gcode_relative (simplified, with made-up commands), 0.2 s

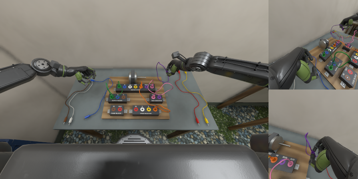R 513 -211 151, 2 35 -94, 99 -15 -3, 2, tips 19 35 107, 19 58 107, 7 45 62, -10 43 56, -22 42 51. L 440 251 155, -25 -53 -81, -91 42 0, 12, tips 17 -28 107, 17 -66 108, 6 -44 74, -10 -40 66, -22 -39 60. Base. Head 0 56. Camera 93 1 585, 56 0 -83, 0 -100 0

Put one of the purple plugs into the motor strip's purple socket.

T1 G91 G1 X3.9 Y42.5 Z-0.6 A8.0 B-1.4 C9.3 S0.5
T2 G91 G1 X0.0 Y0.0 Z0.0 A0.0 B0.0 C0.0 S12.3
